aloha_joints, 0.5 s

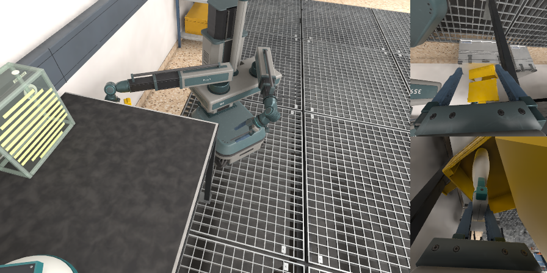R joints 106 123 118 23 -76 -60, -50 -868 579, 30 -34 -89, 74 67 0, 24. L joints -35 43 74 42 -89 -89, 389 -258 614, -36 -56 -74, 84 -54 0, 80. Torso joints 302. Camera 1017 -892 1662, -52 35 -78, 51 86 3
[-0.605, 0.043, 0.074, 0.732, -1.548, -1.549, 1.00, 1.842, 0.123, 0.118, 0.401, -1.325, -1.055, 0.30, 0.302]

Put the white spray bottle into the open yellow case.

[-0.604, 0.043, 0.074, 0.735, -1.549, -1.550, 1.00, 1.841, 0.123, 0.118, 0.400, -1.325, -1.054, 0.80, 0.300]
